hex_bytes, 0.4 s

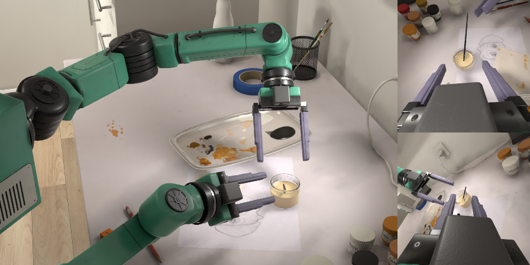R 109 686 904, 73 30 62, 30 67 -68, 34. L 161 708 1042, 3 70 -71, -100 0 -3, 80. Camera 791, -1 53 85, 100 1 0

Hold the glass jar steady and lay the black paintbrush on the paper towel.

80780686D8008008009227E08008D4800800800000
